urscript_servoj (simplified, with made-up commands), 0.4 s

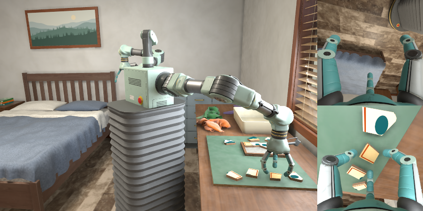R joints 53 102 -84 87 -100 72 -73, 233 -682 54, 0 0 -100, -81 -59 0, 69, tips 0 -42 147, 37 21 147, -37 21 146. L joints 110 22 67 110 26 121 91, 165 587 324, 0 0 -100, 0 -100 0, 142, tips 0 82 147, 71 -41 147, -71 -41 147. Torso joints 367. Base. Camera -708 -1206 584, 54 81 -23, 83 -56 -3
right: servoj([0.9331, 1.7786, -1.4608, 1.5160, -1.7495, 1.2522, -1.2726])
right: rq_move(132)
right: set_thumb([0.000, -0.042, 0.147])
right: set_index([0.037, 0.021, 0.147])
right: set_middle([-0.037, 0.021, 0.146])
left: servoj([1.9125, 0.3920, 1.1670, 1.9138, 0.4579, 2.1095, 1.5927])
left: rq_move(0)
left: set_thumb([0.000, 0.082, 0.147])
left: set_index([0.071, -0.041, 0.147])
left: set_middle([-0.071, -0.041, 0.147])
set_torso([0.367])
set_base([0.000, 0.000, 0.0000])

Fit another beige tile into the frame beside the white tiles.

right: servoj([0.9198, 1.7460, -1.5161, 1.4873, -1.7022, 1.1704, -1.2609])
right: rq_move(160)
right: set_thumb([0.000, -0.033, 0.147])
right: set_index([0.028, 0.016, 0.147])
right: set_middle([-0.030, 0.018, 0.146])
set_base([0.000, 0.000, 0.0003])
